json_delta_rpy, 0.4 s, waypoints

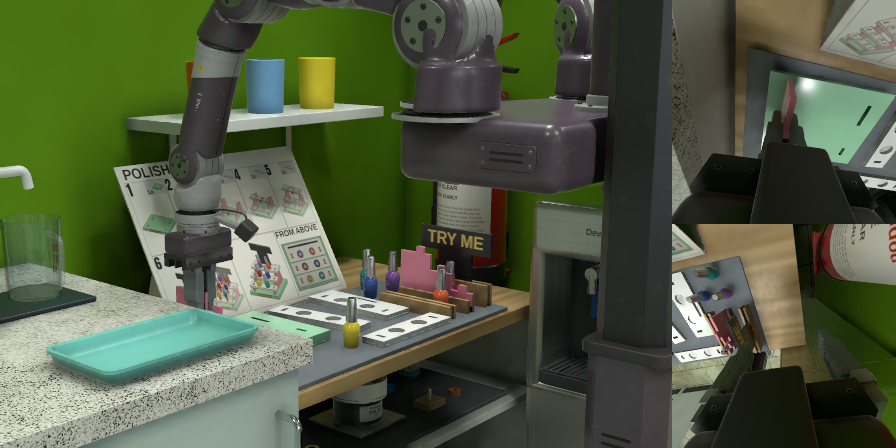R 416 -392 221, 0 0 -100, 0 -100 0, 94. L 480 222 74, 0 0 -100, 3 -100 0, 10. Base. Camera -646 1193 493, 65 -74 -19, -75 -66 0

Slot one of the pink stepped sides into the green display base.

{"right": {"position": {"x": 0.2, "y": 0.2, "z": 0.0}, "rotation": {"roll": 0.0, "pitch": -0.1, "yaw": 0.0}}, "left": {"position": {"x": -0.3, "y": -0.2, "z": -0.9}, "grip": 0.26}, "base": {"forward": 0.0, "left": 0.1, "turn_left": 0.0}}
